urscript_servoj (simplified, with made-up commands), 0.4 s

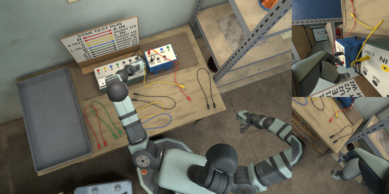R joints 143 35 5 128 16 1 -54, 383 -256 971, -29 -16 -94, 81 49 -33, 17, tips 13 19 104, 12 60 105, 6 36 62, -8 34 55. L joints 127 33 -23 95 -50 8 -112, 568 389 1004, 65 27 -71, -42 91 -4, 17, tips 13 -19 104, 13 -60 106, 5 -37 62, -8 -34 56. Torso joints 813. Base. Camera 79 207 2268, 23 6 -97, 26 -97 0
right: servoj([2.4905, 0.6083, 0.0913, 2.2423, 0.2781, 0.0097, -0.9367])
right: rq_move(201)
right: set_thumb([0.013, 0.019, 0.104])
right: set_index([0.012, 0.060, 0.105])
right: set_middle([0.006, 0.036, 0.062])
right: set_ring([-0.008, 0.034, 0.055])
left: servoj([2.2105, 0.5828, -0.4058, 1.6654, -0.8720, 0.1321, -1.9475])
left: rq_move(201)
left: set_thumb([0.013, -0.019, 0.104])
left: set_index([0.013, -0.060, 0.106])
left: set_middle([0.005, -0.037, 0.062])
left: set_ring([-0.008, -0.034, 0.056])
set_torso([0.813])
set_base([0.000, 0.000, 0.0000])

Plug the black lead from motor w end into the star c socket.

right: servoj([2.4899, 0.6080, 0.0915, 2.2414, 0.2780, 0.0091, -0.9367])
right: set_index([0.012, 0.061, 0.105])
right: set_middle([0.006, 0.036, 0.063])
right: set_ring([-0.008, 0.035, 0.055])
left: servoj([2.2071, 0.5749, -0.3878, 1.6147, -0.8338, 0.0910, -1.8537])
left: rq_move(202)
left: set_thumb([0.013, -0.019, 0.105])
left: set_index([0.012, -0.060, 0.106])
left: set_middle([0.005, -0.037, 0.063])
set_base([0.000, 0.000, -0.0001])
